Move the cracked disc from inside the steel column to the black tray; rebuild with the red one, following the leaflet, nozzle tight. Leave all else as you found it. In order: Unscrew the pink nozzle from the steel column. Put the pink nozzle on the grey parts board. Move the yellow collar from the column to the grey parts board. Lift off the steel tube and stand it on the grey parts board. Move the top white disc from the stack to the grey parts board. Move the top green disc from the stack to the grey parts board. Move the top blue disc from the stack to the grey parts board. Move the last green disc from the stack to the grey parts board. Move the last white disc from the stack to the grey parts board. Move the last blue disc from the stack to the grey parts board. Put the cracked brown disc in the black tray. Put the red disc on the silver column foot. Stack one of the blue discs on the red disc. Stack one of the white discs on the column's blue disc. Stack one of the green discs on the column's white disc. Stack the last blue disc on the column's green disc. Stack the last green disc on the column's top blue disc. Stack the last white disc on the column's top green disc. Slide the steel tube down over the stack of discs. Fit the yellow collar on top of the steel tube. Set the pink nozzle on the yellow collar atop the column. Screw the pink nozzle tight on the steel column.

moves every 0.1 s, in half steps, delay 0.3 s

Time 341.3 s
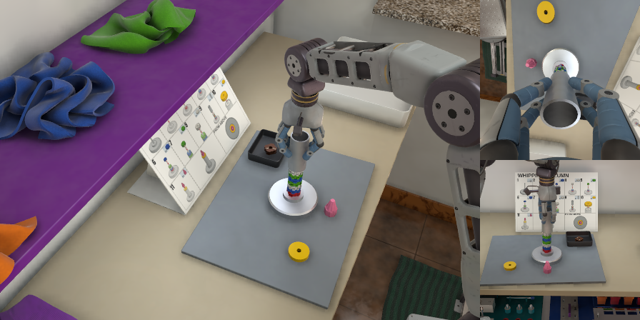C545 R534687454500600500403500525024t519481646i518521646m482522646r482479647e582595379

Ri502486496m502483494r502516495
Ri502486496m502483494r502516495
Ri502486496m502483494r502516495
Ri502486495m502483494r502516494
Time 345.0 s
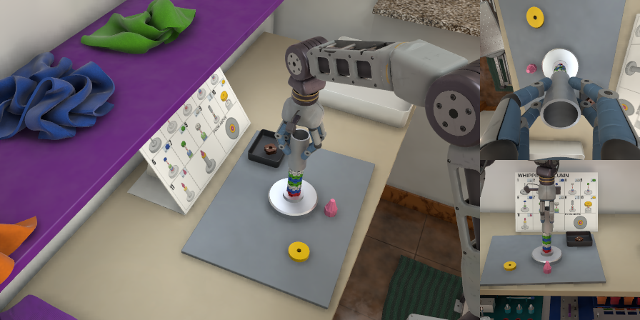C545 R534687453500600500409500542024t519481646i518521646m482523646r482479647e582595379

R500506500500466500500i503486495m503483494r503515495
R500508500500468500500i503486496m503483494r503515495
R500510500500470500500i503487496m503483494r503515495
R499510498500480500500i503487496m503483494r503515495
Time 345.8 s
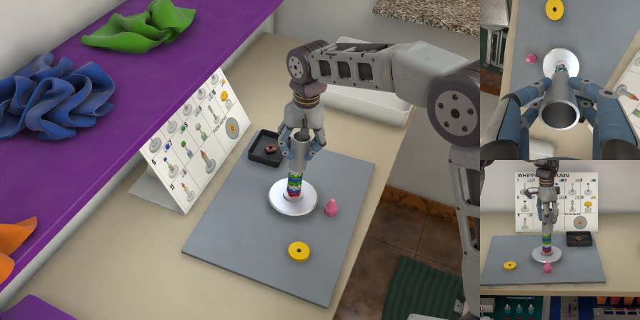C545 R534688453500600501400500507024t519481646i518520646m482522646r482478647e582595378

R499502498499514498500i503487496m503484495r503516495
R500496500499526498500t499512495i503487496m503484495r503516495
R500492500500532500500i503487496m503483495r503516495
R500490500500534500500i503487496m503483494r503515495
R500490500500534500500i503487496m503483494r503515495
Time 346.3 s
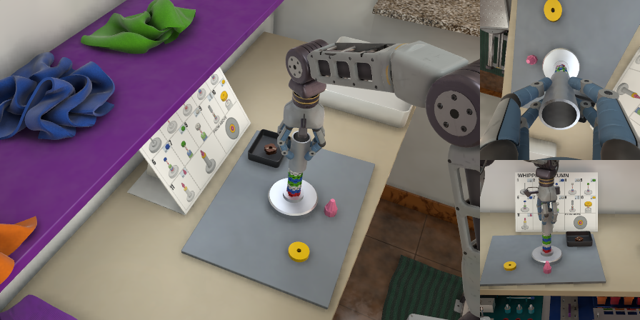C545 R534688453500600500401500514024t519481646i518520646m482522645r482478647e582595378

R500492500500530500500i503486495m503483494r503515495
R500494500500518500500i503486495m503483494r503515495
Ri503486495m503483494r503515495
Ri503486495m503483494r503515495
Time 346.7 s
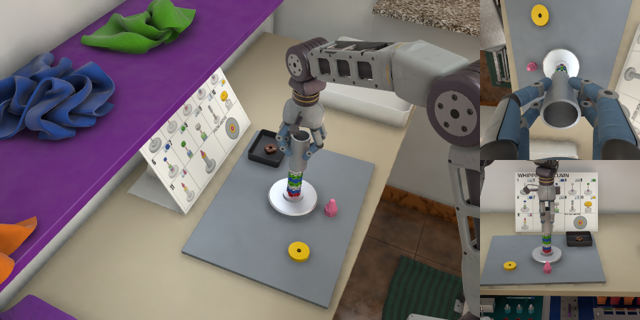C545 R534687453500600500407500537024t519481646i518521646m482523646r482479647e582595378

Ri503486495m503483494r503515495
Ri503486495m503483494r503515495
Ri503486495m503483494r503515495
Ri503486495m503483494r503515495
R497500500i503486495m503483494r503515495
R493504501500498500500i503486495m503483494r503515495
R494506499500488500500i503487495m503483494r503515495
R497506500500476500500i503487495m503483494r503515495
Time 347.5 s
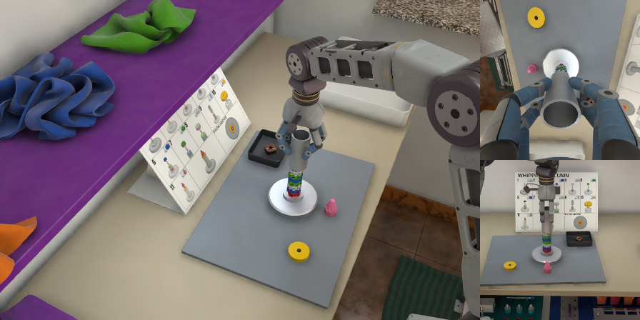C545 R534686453500600500409500542024t519481646i518521646m482523646r482479647e582594378

R499506498500468500500i503486496m503483494r503515495
R500506500500466500500i503486496m503483494r503515495
R500508500501468502500i503486496m503483494r503515496
R500508500500470503500i503486496m503482494r503515496
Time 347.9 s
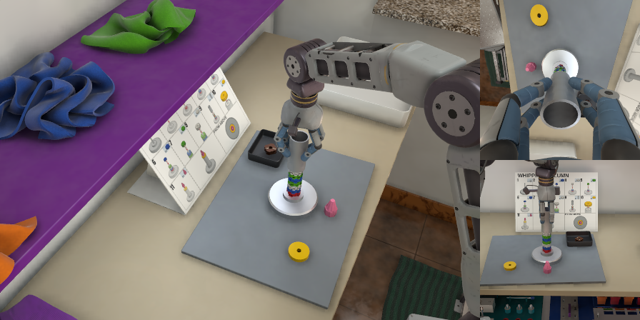C545 R533688453500600500405500531024t519481646i518521646m482523646r482479647e582595379

R502502499500480500500i503486496m503482494r503515496
Ri503486496m503483494r503515495
R500498500500500500500i503486496m503482494r503515495
Ri503486496m503482494r503515495
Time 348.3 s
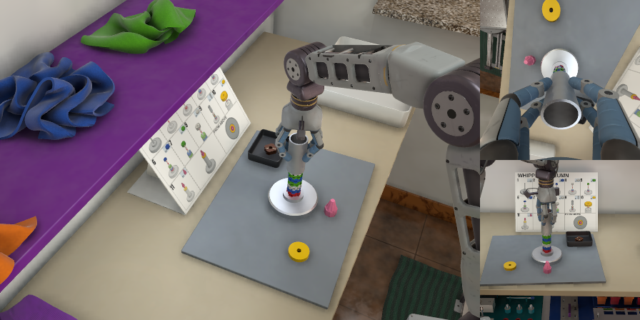C545 R533689453500600500400500509024t519481646i518521646m482523646r482479647e582595379

R500500500500498500500i503486495m503482494r503515495
R500514500500488500500i503486495m503482494r503515495
R500528500500478500500i503486495m503482494r503515495
R500540500500472500500i503486496m503482494r503515495
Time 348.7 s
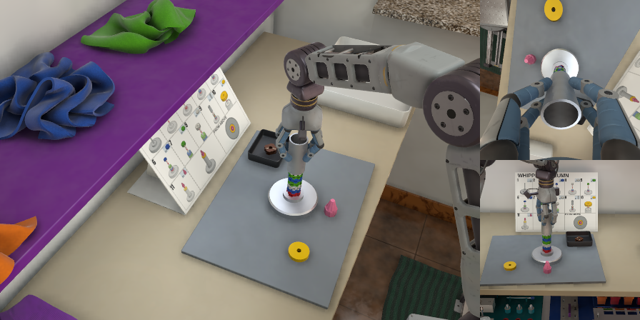C545 R533689453500600500400500507024t519481646i518521647m482523646r482479647e582595379

R500542500500470500500t499511496i503486496m503482494r503515495
R499546498500470500500i503486496m503482494r503515495
R500546500500470500500i503486495m503482494r503515495
R500546500500470500500i503486496m503482494r503515495
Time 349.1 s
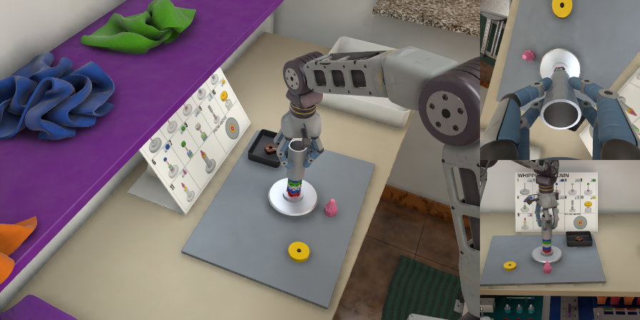C545 R533696453500600500400500491024t519481646i518521647m482523646r482479647e581596380

R500544500501470502500i503486496m503482494r503515495
R500540500501470502500i503486496m503483494r503515495
R500532500500472500500i503486496m503483494r503515495
R500518500500482500500i503486495m503483494r503515495
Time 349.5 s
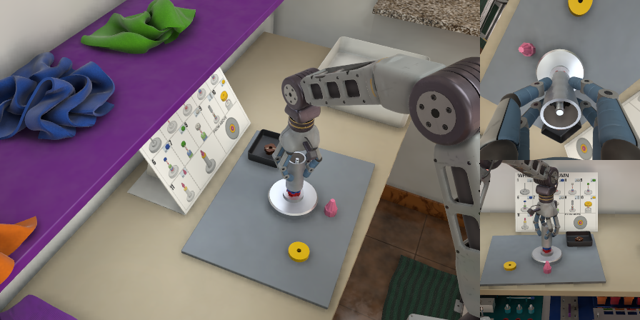C545 R533706453500600500405500469024t519481646i518521647m482523646r482479647e578599384

Ri503486495m503483494r503515495
Ri503486495m503483494r503515495
Ri503486495m503483494r503515495
R500502500t499509497i503490497m503487496r503511497
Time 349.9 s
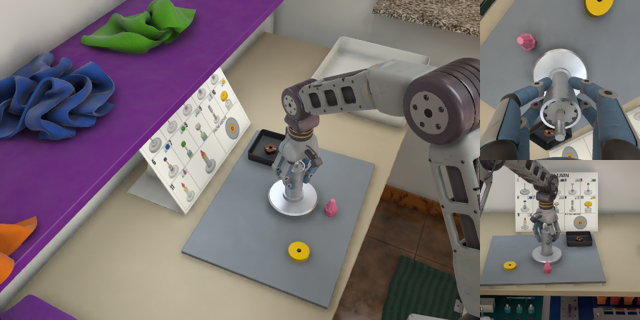C545 R533712453500600501411500454024t519481646i518521647m482523646r482479647e577600386

R500500500t500503499i501496499m501495499r501504499
Rt500499500i500501500m500501500r500499500
hold
Rt500499500i500501500m500501500
R498498501r500499500
R498494501t500497500i500503500m500503500r500497500
R500478500t499493500i500507500m500507500r500493500
R500456500t499488499i500511499m500510500r500490499
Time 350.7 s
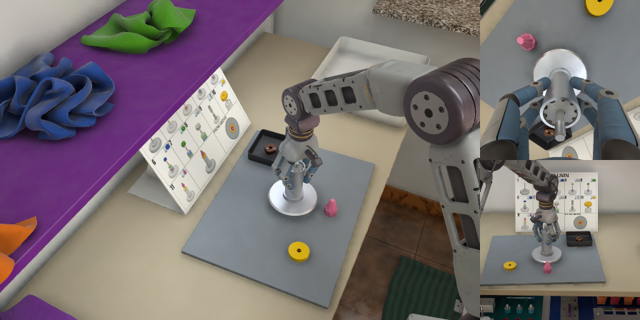C545 R533712453500600500411500454028t519479646i518523647m482524646r482477647e577600386

R500434500t499488500i500511499m500511500r500489499
R500422497500502500500t500490500i500510500m500511500r500490500
R499420483500512500500m500507500
R500430462499524498500m500502500r500497500
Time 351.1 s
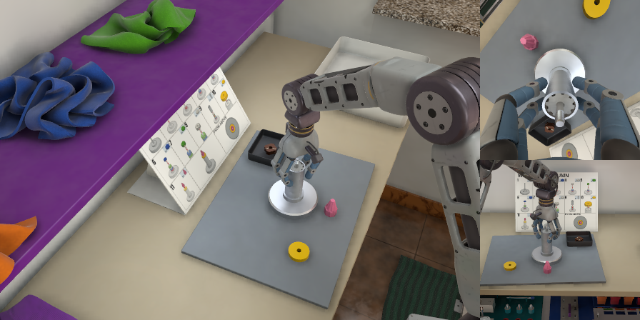C545 R533707453500600500411500454042t519471646i518529647m482530646r482471647e578599384

R500464430499542498500
R501502406500556500500
R499526395500564500500
R499532395500566500500
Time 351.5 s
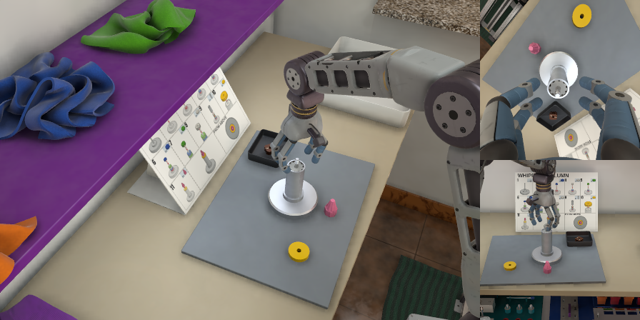C545 R533691449500600500407500462061t518462646i518538647m482540646r482461647e582594376

R500538396500564500500
R501544403498560501500
R502562423497546500500
R501578448499532498500
